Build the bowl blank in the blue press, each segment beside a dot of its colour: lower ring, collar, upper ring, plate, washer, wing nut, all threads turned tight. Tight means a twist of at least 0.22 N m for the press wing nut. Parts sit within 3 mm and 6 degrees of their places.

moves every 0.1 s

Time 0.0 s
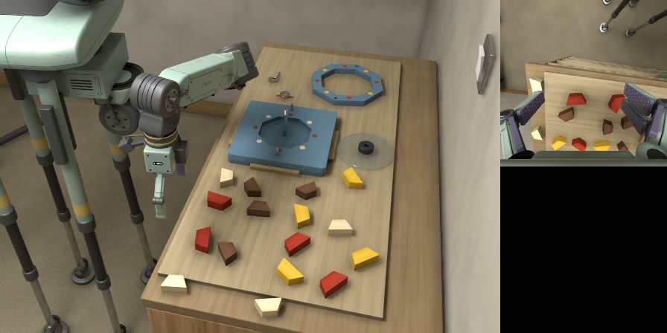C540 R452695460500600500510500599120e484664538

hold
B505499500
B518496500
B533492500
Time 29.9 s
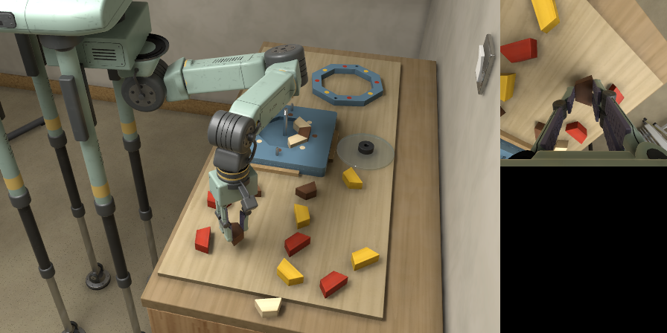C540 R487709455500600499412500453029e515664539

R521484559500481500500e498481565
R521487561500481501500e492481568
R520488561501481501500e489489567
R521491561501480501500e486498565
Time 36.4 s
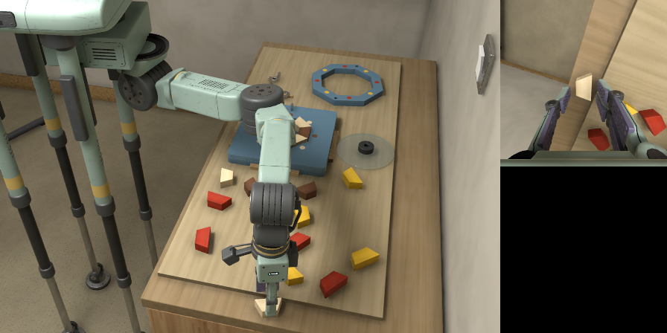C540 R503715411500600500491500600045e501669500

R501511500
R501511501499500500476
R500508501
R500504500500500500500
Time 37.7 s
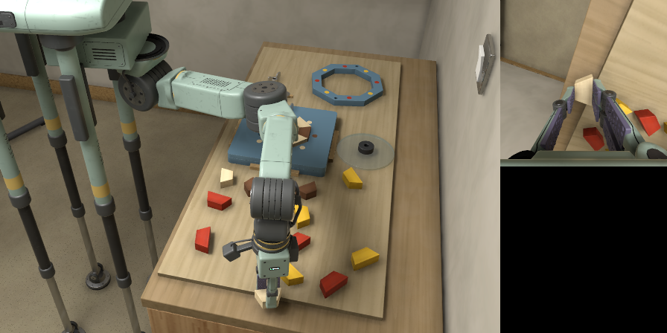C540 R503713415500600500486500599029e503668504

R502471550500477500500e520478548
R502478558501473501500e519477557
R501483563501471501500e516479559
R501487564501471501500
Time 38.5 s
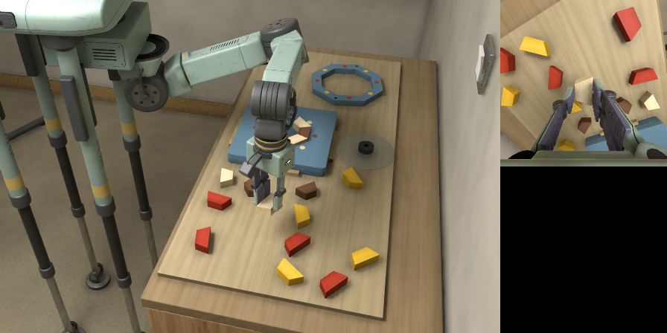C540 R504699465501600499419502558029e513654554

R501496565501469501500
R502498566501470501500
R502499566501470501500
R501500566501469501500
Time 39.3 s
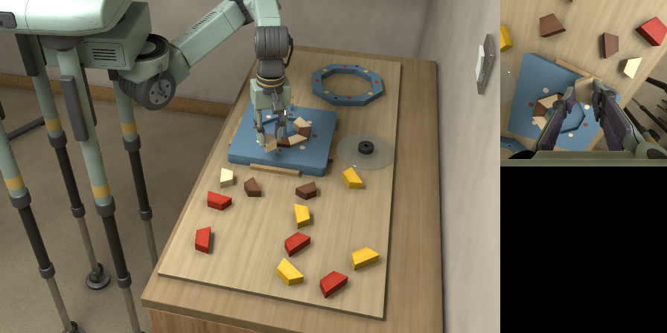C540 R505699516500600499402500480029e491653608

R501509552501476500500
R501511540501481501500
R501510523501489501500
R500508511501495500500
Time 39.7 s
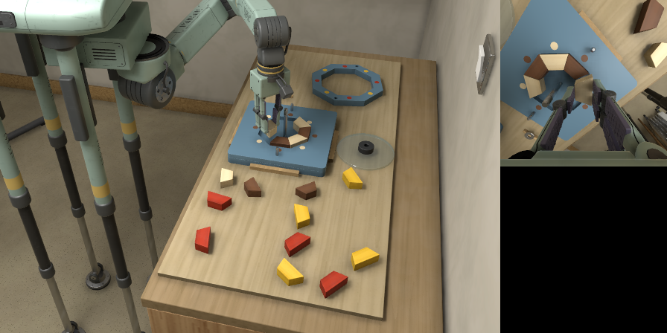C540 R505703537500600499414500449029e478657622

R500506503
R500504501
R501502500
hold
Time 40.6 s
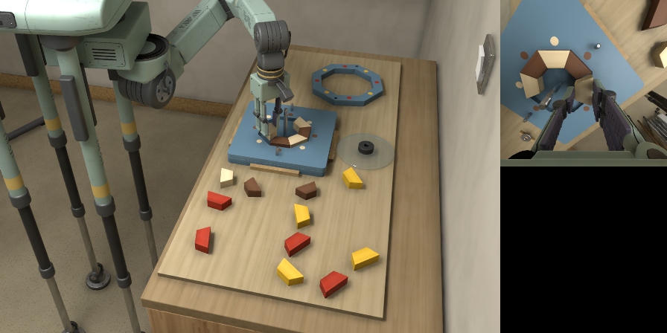C540 R506707538500600500415500448029e477659623

R499510500
R499510499
R500509499
R500507499
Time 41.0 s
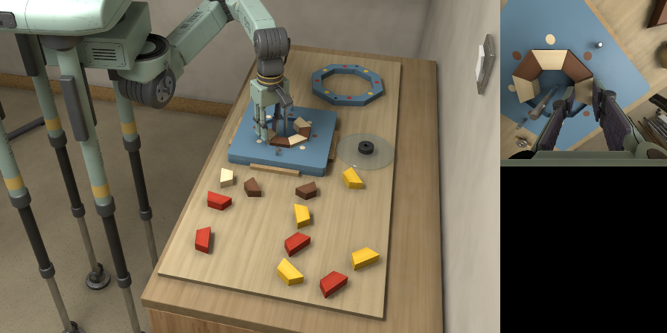C540 R505711538500600500415500448029e478661623

R500504499500500500510
R500502499500500500507
hold
R500500500
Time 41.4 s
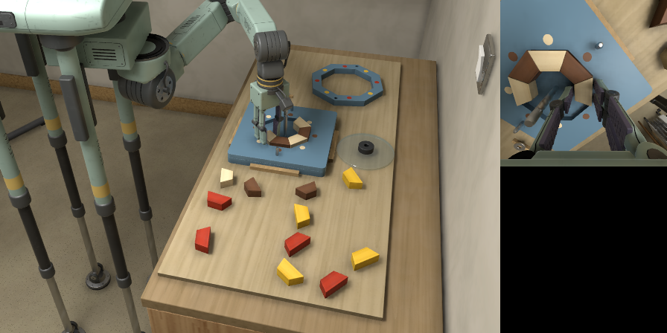C540 R505712537500600500415500448036e478661623

hold
hold
R501492498500502500500
R503485494500506500500
R508482484500516500500
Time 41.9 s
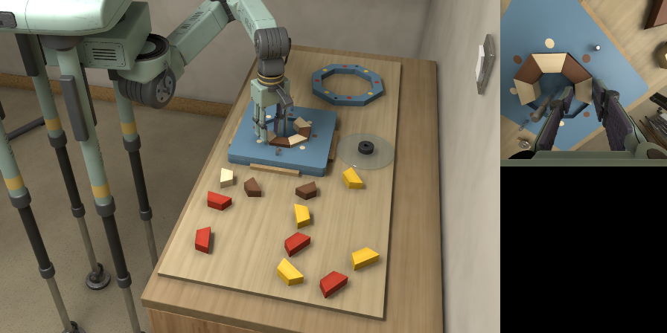C540 R506709536500600499413500451036e479660622

R512484474500526500509
R516487466500534500500
R518491463500538500500
R519496461500539500500e533501463
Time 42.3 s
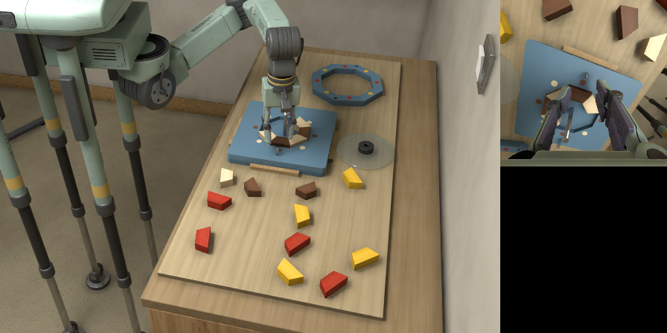C540 R512703523500600500400500495045e493660610

R519499461500540499500e525492464
R518501461500540499500e524496463
R518502461500540499500e525505462
R519506461499540500500
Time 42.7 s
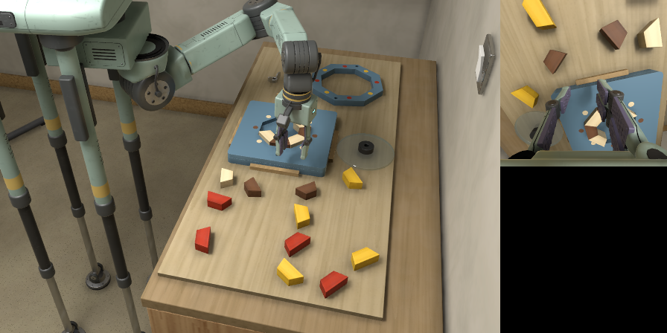C540 R519703509499600500411499545045e504660593

R519509461499539500500
R516512467500534499500e513501470
R512514475500526499500e506494479
R507512486499515499500
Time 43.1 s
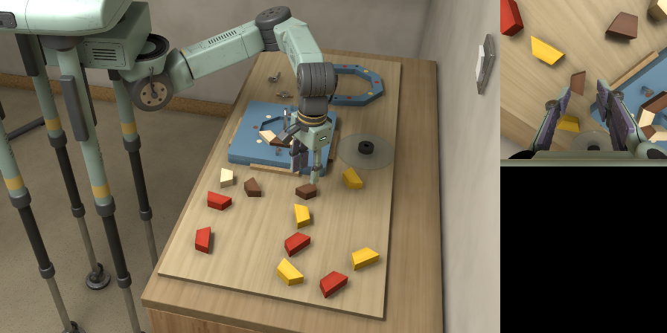C540 R527708493499600501448499586045e511661580

R503510493499507499500
R501507498
R500505500
R500502501500500500500
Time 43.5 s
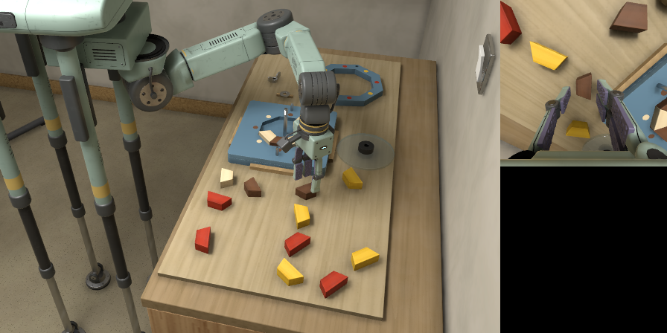C540 R528711491500600500454500589045e511663579

hold
R500500500
hold
R500501500
R500504500
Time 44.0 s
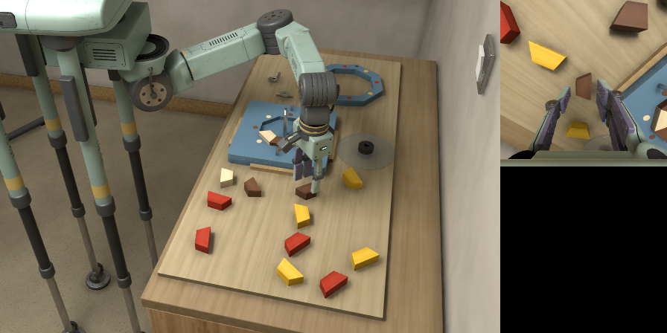C540 R528712491500600500454500589045e511663579

R501508500
R501511500
R500511500499500500476
R500508500
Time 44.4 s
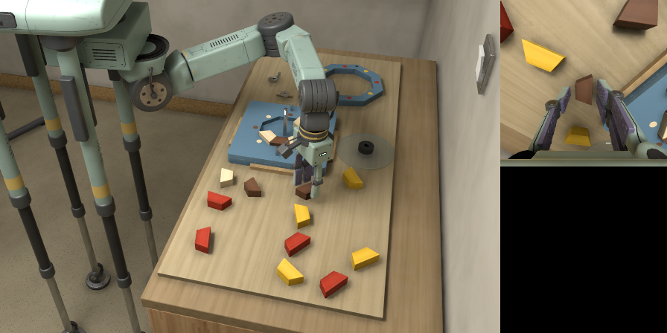C540 R528716491500600500454500589045e512665579

R500504500500500500500
hold
R500500500
hold
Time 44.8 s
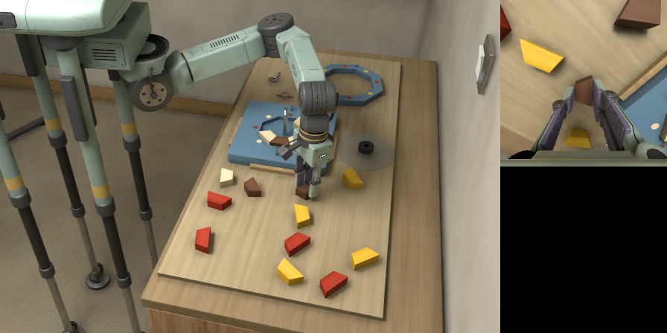C540 R528717491500600500454500589029e512665579

hold
hold
hold
R499490502500499500500
R495480506500497500500
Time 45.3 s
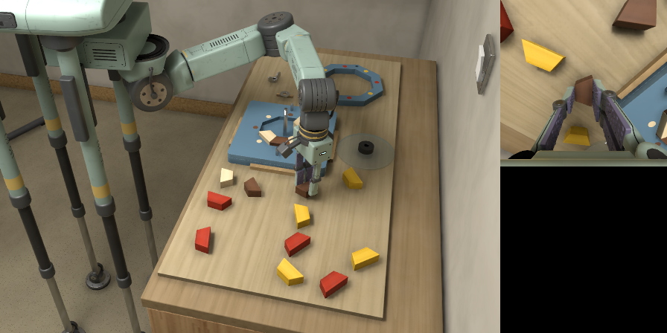C540 R528715491500600500454500589029e512665580

R485472518500491500500
R475470531500485500500
R468473544500479500500
R466480551500476501500
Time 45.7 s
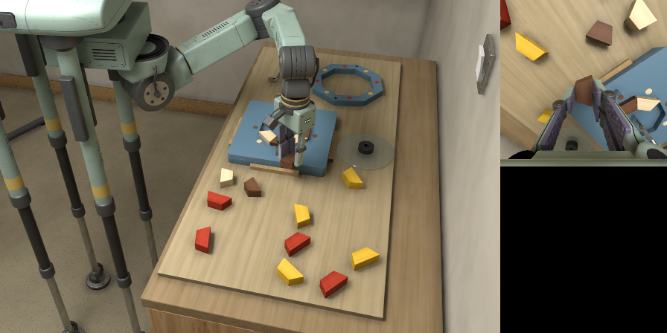C540 R517702506501600499433502574029e504658592

R469486557500474502500
R474491559501474502500
R480497562501474501500
R486502562501474501500
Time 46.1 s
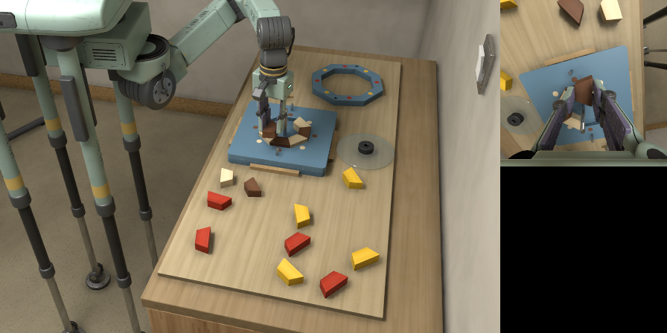C540 R506699531501600499410501544029e486656615

R491507554500478501500
R494511544501483501500
R497512526501490501500
R499511512501495500500
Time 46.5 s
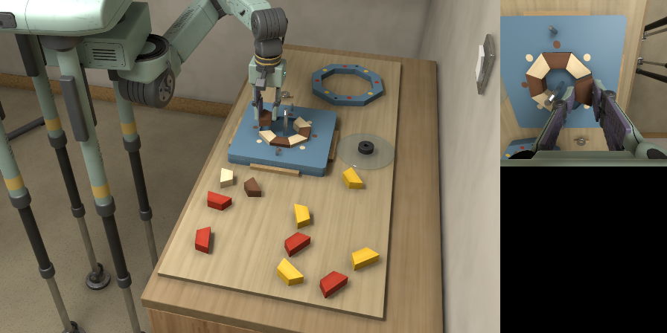C540 R504703547500600499403500524029e469660628

R500507503
R500505501
hold
R501501500
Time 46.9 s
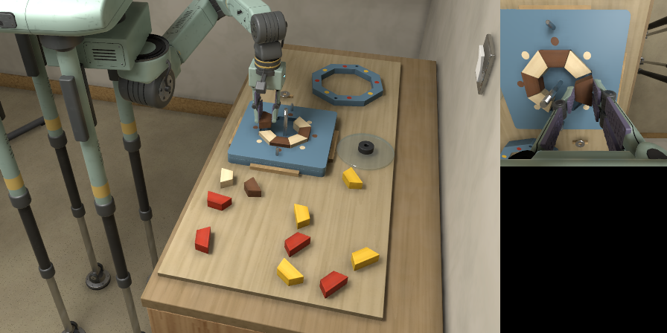C540 R504705547500600500403500524029e469661629

hold
hold
R500504500
R500508500
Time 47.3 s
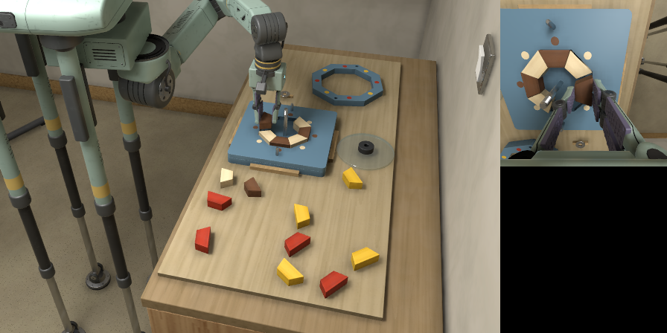C540 R504706547500600500403500524029e469662629

R500510500499499501500
R500510500
R500510499500500500500
R499509499
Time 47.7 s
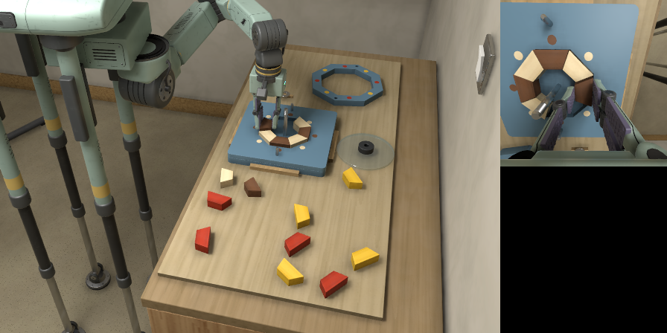C540 R504710547500600499403500523029e469664629

R499506499
R499504500500500500510
R499502500500500500507
hold
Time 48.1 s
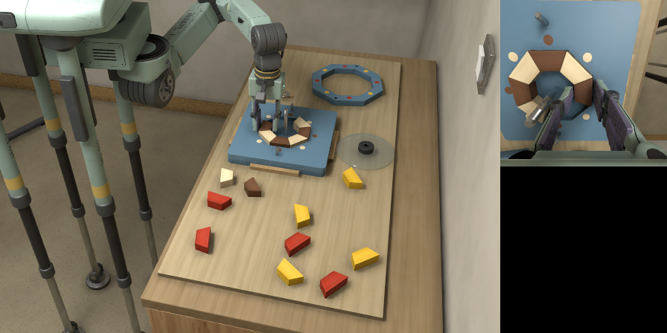C540 R504712547500600500403500523036e469665629

hold
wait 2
R499492498
R496484492500499500509
R487482477500497500500
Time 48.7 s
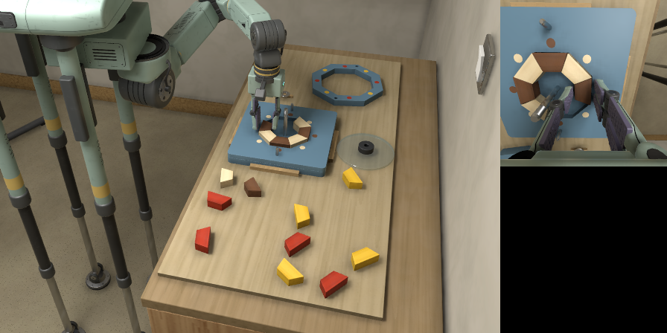C540 R503709545500600500403500523036e470663628

R478485461500494500500
R472491450500493500500
R470497446500493500500e537475460
R468503444500492500500e548490452
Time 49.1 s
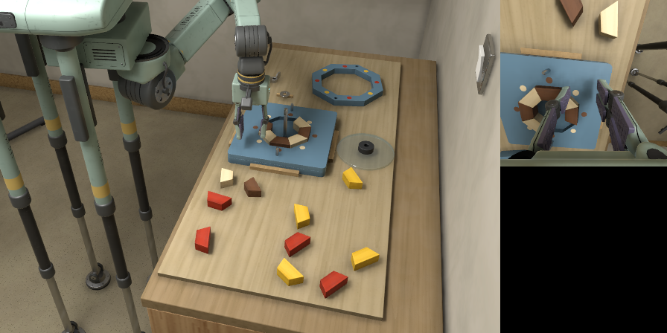C540 R494705529501600500401500515045e482651616

R469507444500492500500e553501446
R473511453499493501500e546511447
R478512461499495501500e533506454
R485511475499497501500e518501470
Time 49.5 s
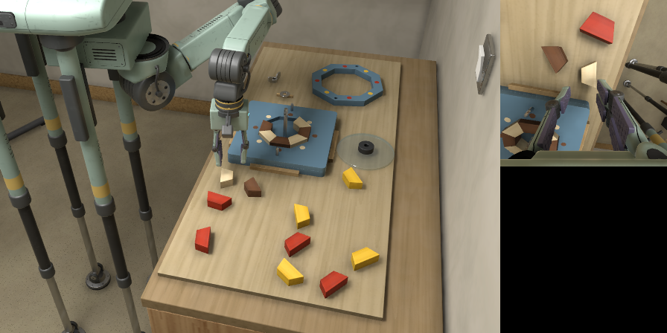C540 R481708506500600501400500503045e501652593

R493508487499498500500e507499486
R498506496
R500504499
R500502500
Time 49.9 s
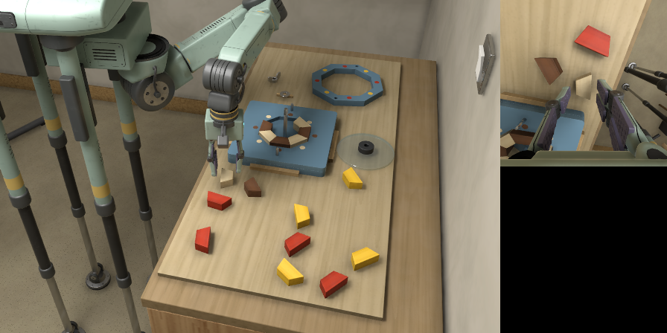C540 R479711502500600500400500502045e503651590

hold
hold
hold
R500505500
R500509500
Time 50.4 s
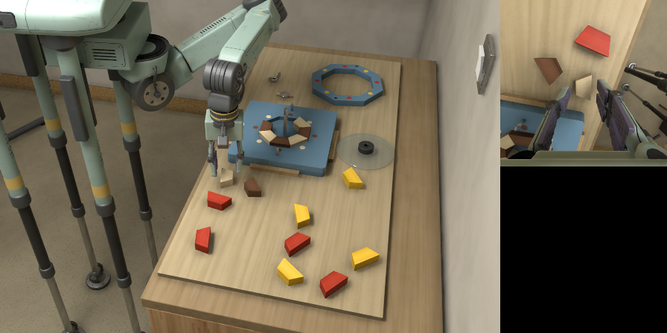C540 R479712502500600500400500502045e503652590

R500511501
R500510501500500500476
R500508500
R500504500
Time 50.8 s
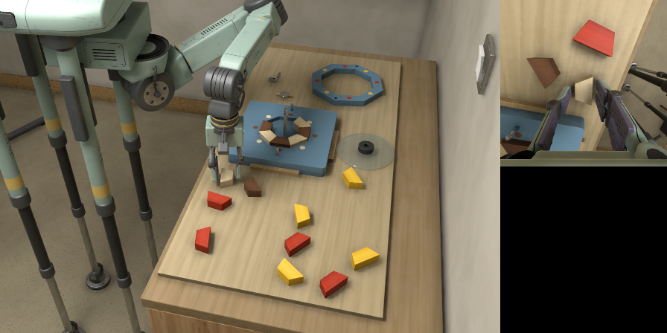C540 R479716503500600500400500502040e504653590

R500501500
hold
hold
hold
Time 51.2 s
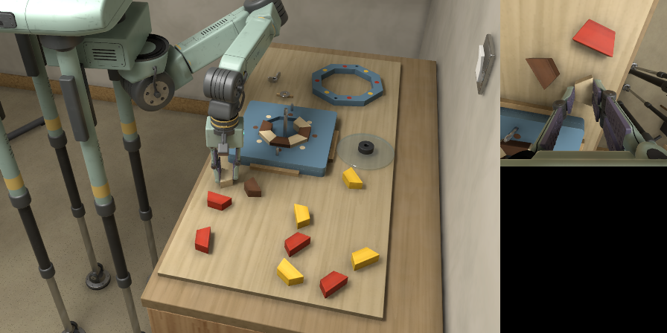C540 R479717503500600500400500502029e504653590

hold
R501491502500501500500
R503482506500503500500
R511474518500510500500
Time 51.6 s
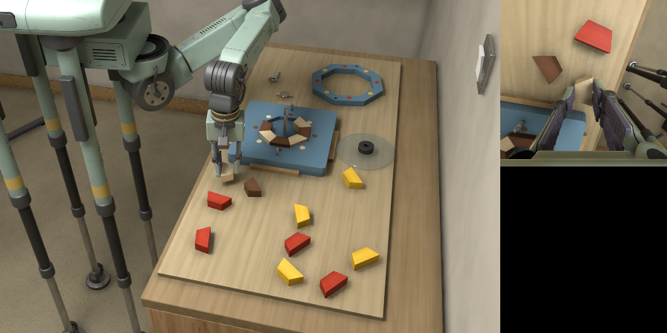C540 R480712505500600500400500505029e503653591

R520472533501518500500
R528476545501525500500e479523544
R531482552501529500500e467517552
R533489555501530500500e455505552
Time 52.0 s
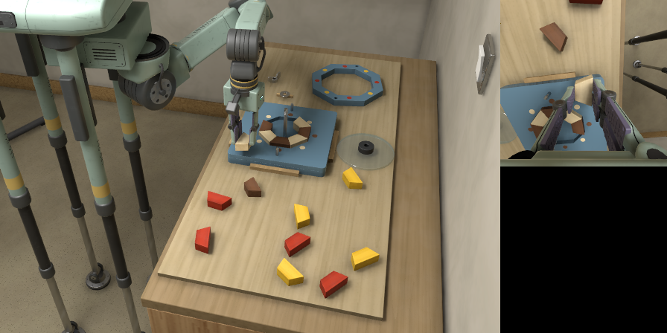C540 R492702524500600499409500541029e493660609

R533494556501531500500e446493547
R534498556501531500500e448495540
R533501554500530500500e455501531
R527505545500525500500e464499521
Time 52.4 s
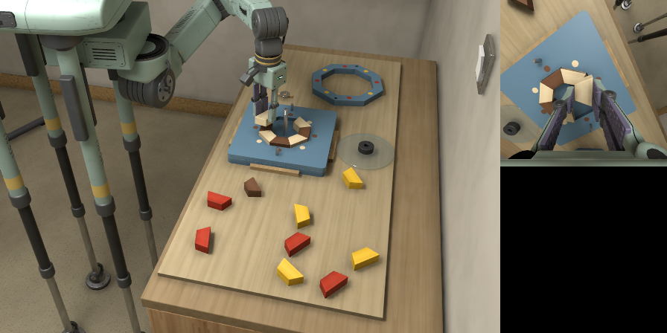C540 R505702546499600499434500575029e472660626

R521507535501520499500e475502514
R513507522501513499500e487505508
R507506511501506499500
R503505504
